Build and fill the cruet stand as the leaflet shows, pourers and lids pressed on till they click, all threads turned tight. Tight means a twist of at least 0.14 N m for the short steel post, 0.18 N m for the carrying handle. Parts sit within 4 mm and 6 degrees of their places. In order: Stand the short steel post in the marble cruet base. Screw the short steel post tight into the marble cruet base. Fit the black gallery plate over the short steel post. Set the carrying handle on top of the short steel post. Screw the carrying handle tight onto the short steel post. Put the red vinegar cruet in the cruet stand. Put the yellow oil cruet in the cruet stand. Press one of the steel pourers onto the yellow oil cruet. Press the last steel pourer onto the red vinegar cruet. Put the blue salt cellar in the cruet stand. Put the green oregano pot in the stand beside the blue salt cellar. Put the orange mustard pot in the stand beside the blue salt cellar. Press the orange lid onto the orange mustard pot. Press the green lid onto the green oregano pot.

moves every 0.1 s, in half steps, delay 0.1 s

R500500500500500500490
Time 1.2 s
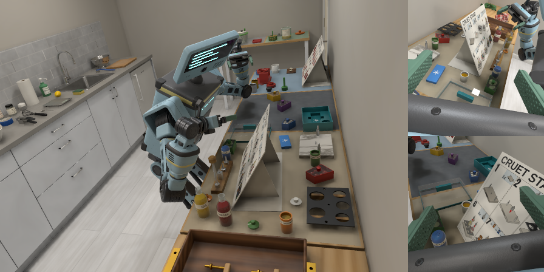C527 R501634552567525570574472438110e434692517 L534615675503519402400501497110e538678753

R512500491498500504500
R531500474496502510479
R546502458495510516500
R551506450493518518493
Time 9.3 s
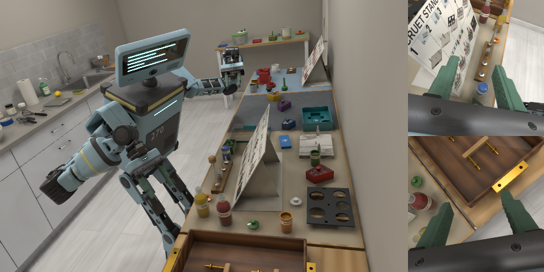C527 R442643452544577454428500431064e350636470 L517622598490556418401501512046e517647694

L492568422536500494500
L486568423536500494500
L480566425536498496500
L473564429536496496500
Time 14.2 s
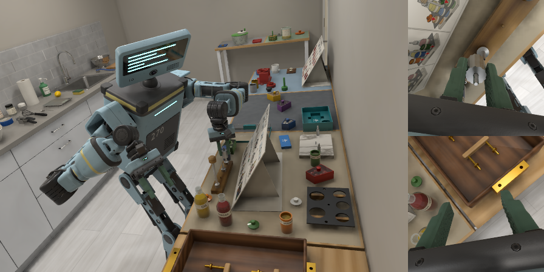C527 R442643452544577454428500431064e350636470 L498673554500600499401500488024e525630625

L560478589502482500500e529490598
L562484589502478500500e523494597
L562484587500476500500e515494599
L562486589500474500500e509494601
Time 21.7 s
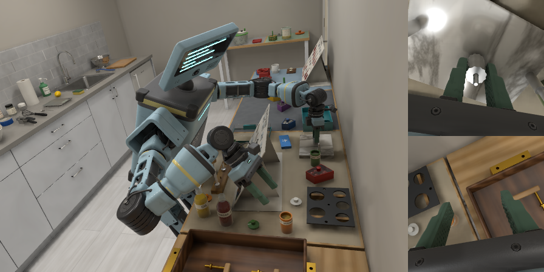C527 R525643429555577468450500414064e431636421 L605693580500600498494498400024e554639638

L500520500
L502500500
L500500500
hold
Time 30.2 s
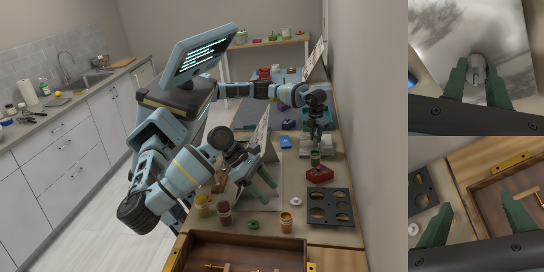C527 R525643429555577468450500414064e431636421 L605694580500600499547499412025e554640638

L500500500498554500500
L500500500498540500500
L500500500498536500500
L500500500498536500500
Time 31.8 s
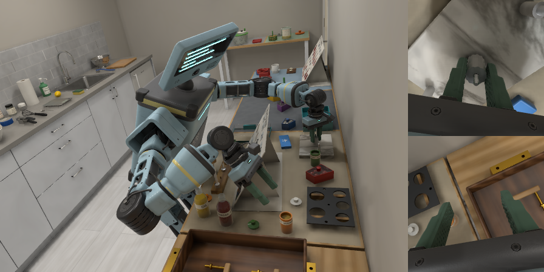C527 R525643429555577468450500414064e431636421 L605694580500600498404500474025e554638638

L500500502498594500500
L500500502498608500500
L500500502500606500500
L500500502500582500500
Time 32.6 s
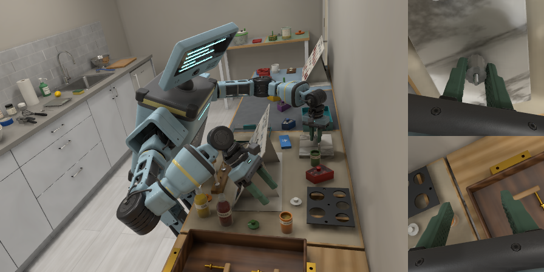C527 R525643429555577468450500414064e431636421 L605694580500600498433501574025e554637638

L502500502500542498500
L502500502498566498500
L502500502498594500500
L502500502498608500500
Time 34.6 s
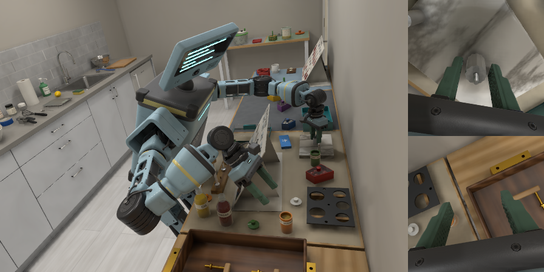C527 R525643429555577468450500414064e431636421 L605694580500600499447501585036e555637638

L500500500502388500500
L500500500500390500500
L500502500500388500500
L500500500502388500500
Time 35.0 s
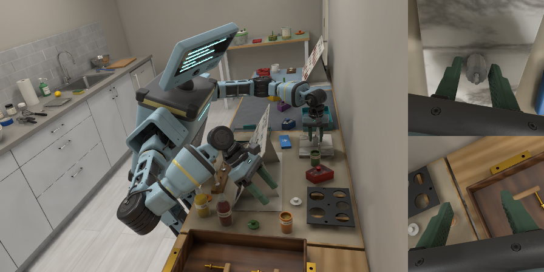C527 R525643429555577468450500414064e431636421 L605694580500600498402500519036e554638638

L500498500502388502500
L500500500502388502500e500498500
L500502500502388500500
L500500500502388500500
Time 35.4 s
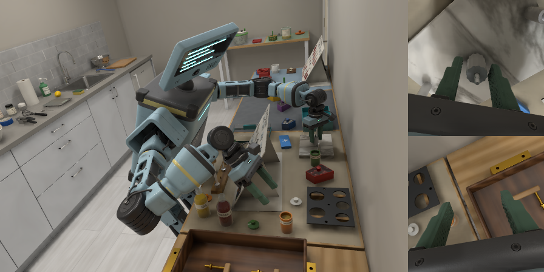C527 R525643429555577468450500414064e431636421 L605694580500600498420499440036e554638638

L500498500502388502500
L500500500502388502500
L500502500502388500500
L500500500502390500500
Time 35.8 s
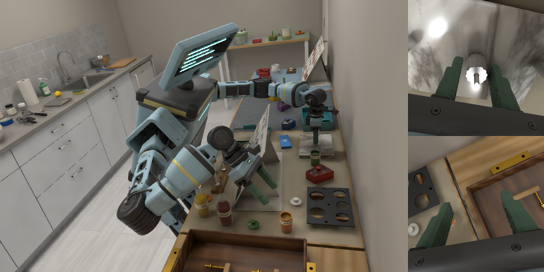C527 R525643429555577468450500414064e431636421 L605694580500600498490498401036e554639638

L500500500502390500500
L500500500502388502500
L500500500502388502500
L500500500502388500500
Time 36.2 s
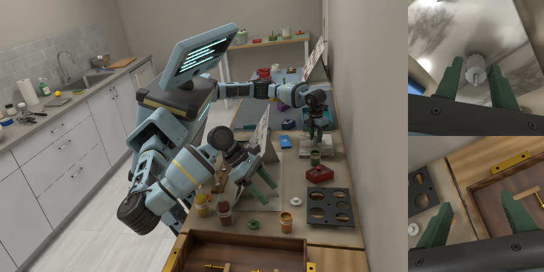C527 R525643429555577468450500414064e431636421 L605694580500600498566499425036e554641638

L500500500502388500500
L500500500500388500500
L500500500502388502500
L500500500502396502500
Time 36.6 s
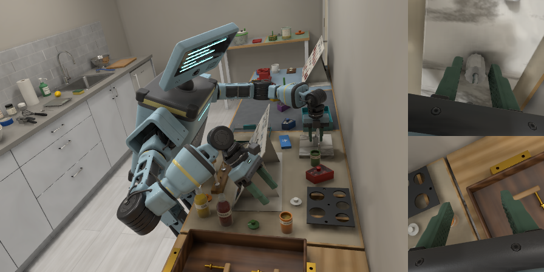C527 R525643429555577468450500414064e431636421 L605694580500600498600500498036e554643637

L500500500502434500500
L500500500500476500500
L500500500
hold
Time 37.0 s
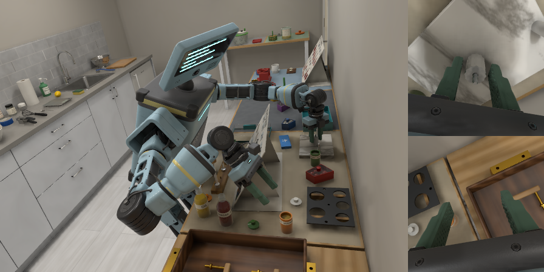C527 R525643429555577468450500414064e431636421 L605694580500600498593500537036e554643637

L500500500500508500486
L500500500500546500500
L500500500498588498500
L500500500498608498500e502486504
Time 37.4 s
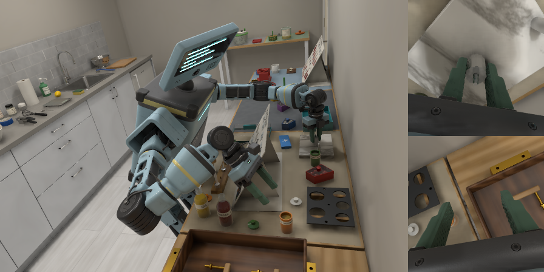C527 R525643429555577468450500414064e431636421 L605694580500600499599500515025e554643638

L500500500498610500500
L500500500498612500500
L500500500498612500500
L500500500498612498500
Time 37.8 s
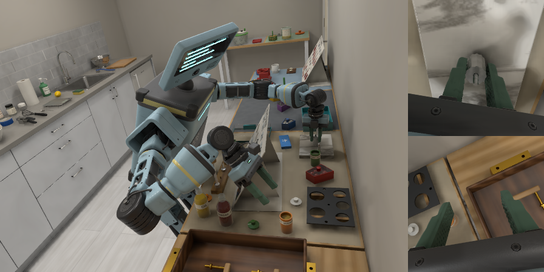C527 R525643429555577468450500414064e431636421 L605694580500600498578499438025e554640638

L500500500498612498500
L500500500498612498500
L500500500498612498500
L500500500498612498500
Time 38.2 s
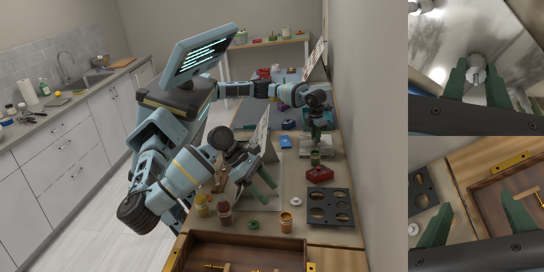C527 R525643429555577468450500414064e431636421 L605694580500600499507499400025e554639638

L500500500498606500500
L500500500498582500500
L500500500498554500500
L500500500498540500500
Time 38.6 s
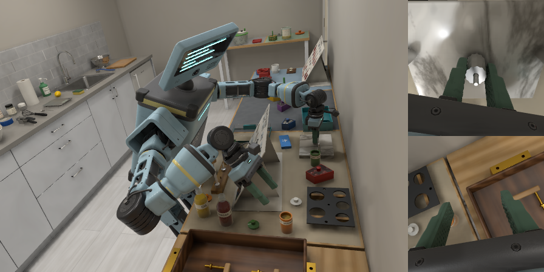C527 R525643429555577468450500414064e431636421 L605694580500600499443500418025e554638638

L500500500498536500500
L500500500498536500500
L500500500498542500500
L500500500498568502500
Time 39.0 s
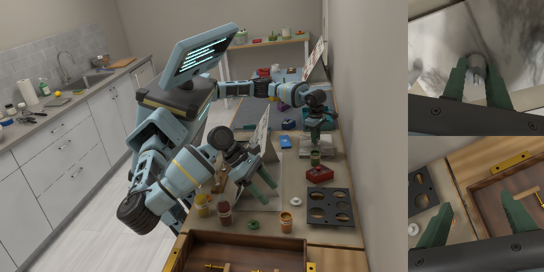C527 R525643429555577468450500414064e431636421 L605694580501600499422500437025e554638638

L500500500498594502500
L500500500498608500500
L500500502498612500500
L500500502498612500500
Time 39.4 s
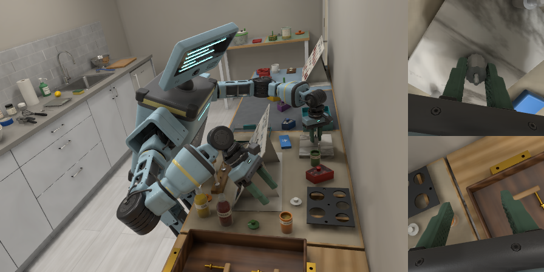C527 R525643429555577468450500414064e431636421 L605694580501600499400501501025e554637638

L500500502498606500500
L500500500498582500500
L500500500500554500500
L500500500500540500500
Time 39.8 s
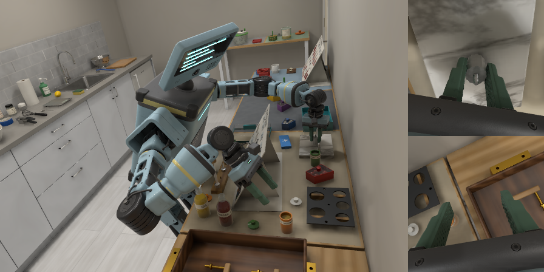C527 R525643429555577468450500414064e431636421 L605694580500600498423501563025e554637638

L500500502500536500500
L500500502500536500500
L500500502498542500500
L500500500498568500500
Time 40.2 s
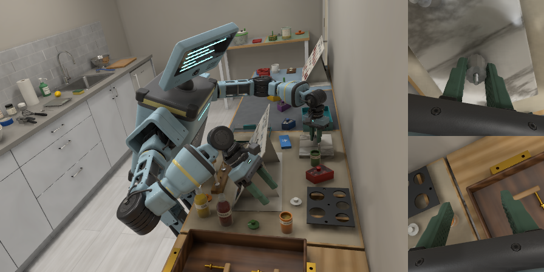C527 R525643429555577468450500414064e431636421 L605694580500600499443501582025e554637638

L500500500498594500500
L500500500498608498500
L500500500498606498500
L500500500498582500500
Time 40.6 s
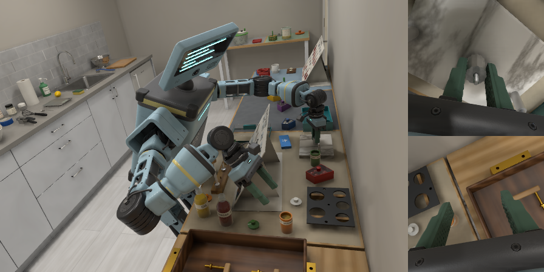C527 R525643429555577468450500414064e431636421 L605694580500600499508501600025e555636638

L500500500498554500500
L500500500498540500500
L500500500498538500500
L500500500498538500500
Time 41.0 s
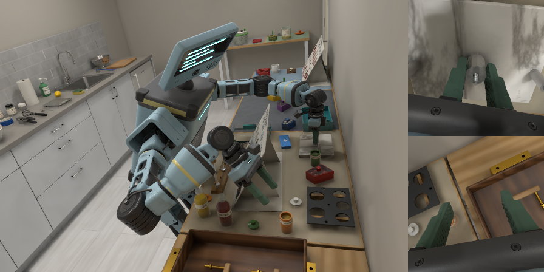C527 R525643429555577468450500414064e431636421 L605694580500600499547501588025e555636638

L500500500498534500500
L500500500498520500500
hold
hold
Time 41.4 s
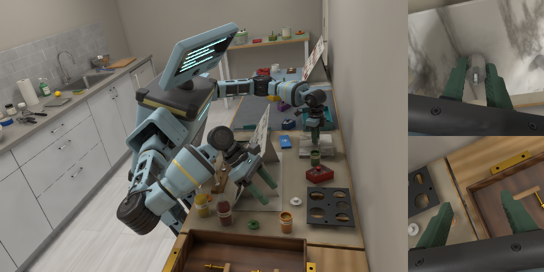C527 R525643429555577468450500414064e431636421 L605694580501600499564501577025e555636638

L500500500500454502510
L500500500500408502500
L500500500500390502500e502494500
L500500502502390502500
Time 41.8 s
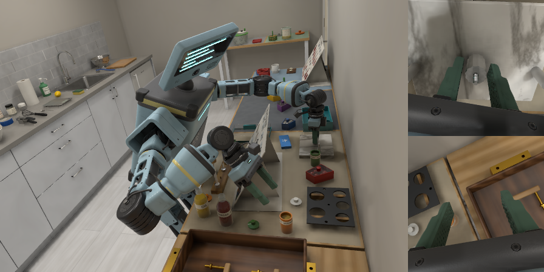C527 R525643429555577468450500414064e431636421 L605694580500600498526501597035e555636638

L500500500502388500500
L500500498500388500500
L500500500500388502500
L500500500502388502500
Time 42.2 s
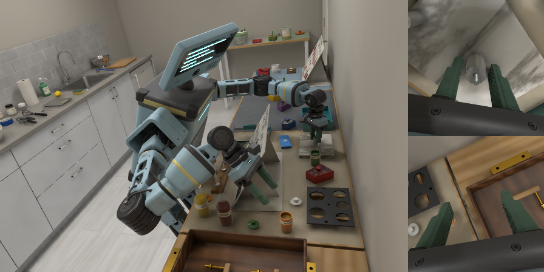C527 R525643429555577468450500414064e431636421 L605694580500600498447502585035e555636638

L500500500502388500500
L500500500502388500500
L500500502502388502500
L500500500502388502500
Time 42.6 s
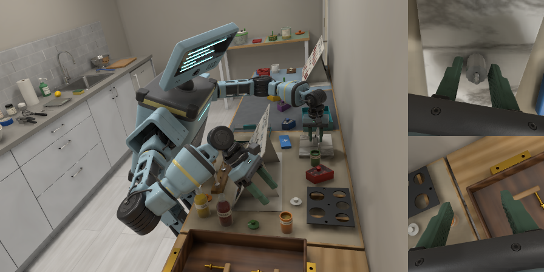C527 R525643429555577468450500414064e431636421 L605694580500600499402500518035e555637638

L500500498502388500500
L500502498502390500500
L500500500502390500500
L500500502502388500500
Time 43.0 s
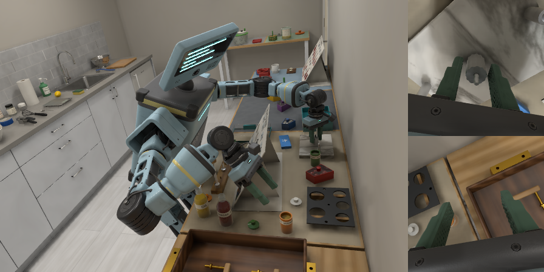C527 R525643429555577468450500414064e431636421 L605694580500600499420499441035e554638638

L500500500500388500500
L500500500500388502500
L500500500502388502500
L500500500502388502500
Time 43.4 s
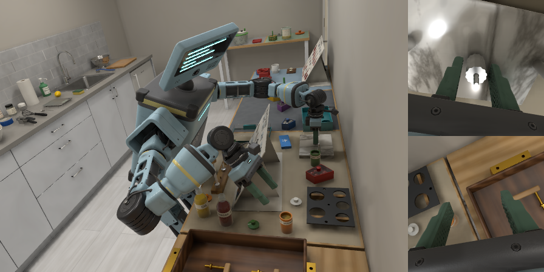C527 R525643429555577468450500414064e431636421 L605694580500600498489498401035e554639638

L500500500502388500500
L500500500502388500500
L500500500502390502500
L500500500502390502500
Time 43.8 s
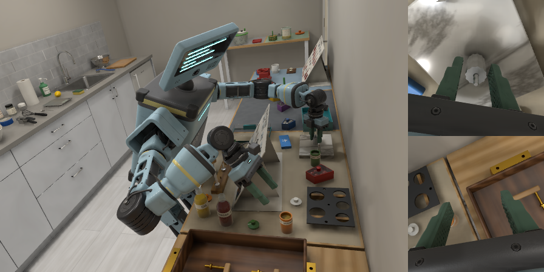C527 R525643429555577468450500414064e431636421 L605694580500600498566498425035e554641638

L500500500502388502500
L500500500502388500500
L500500500502388500500
L500500500502396500500e500500500
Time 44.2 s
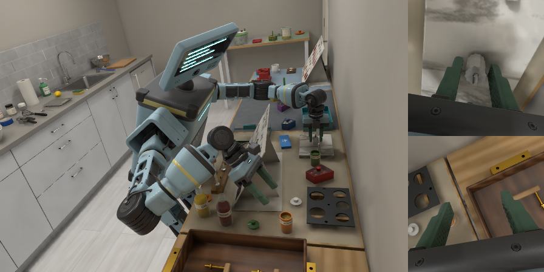C527 R525643429555577468450500414064e431636421 L605694580500600499600500497035e554643638

L500500500500434502500
L500500500
L500500500500496500500
hold
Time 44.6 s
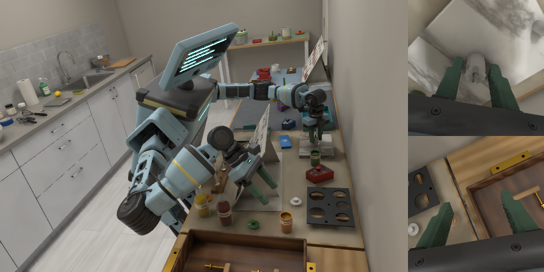C527 R525643429555577468450500414064e431636421 L605694580500600498593501536035e554642638

hold
L500500500500546500486
L500500500498592500500
L500500500498610500500
